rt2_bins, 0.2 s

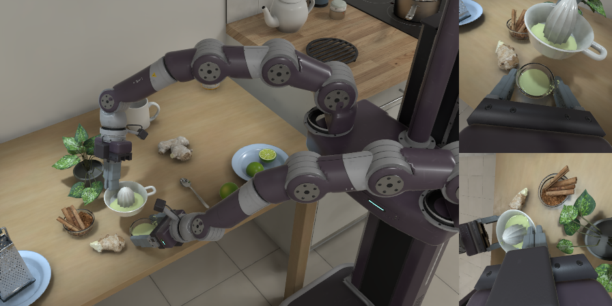R 585 -439 108, 34 35 -87, 33 -91 -24, 5. L 559 -314 28, 38 -76 -52, -90 -44 -1, 73. Camera 899 534 1065, -44 -61 -65, -82 58 1

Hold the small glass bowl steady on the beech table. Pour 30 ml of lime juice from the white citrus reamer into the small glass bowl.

0 99 127 140 137 132 104 255 128 128 128 128 128 128 65
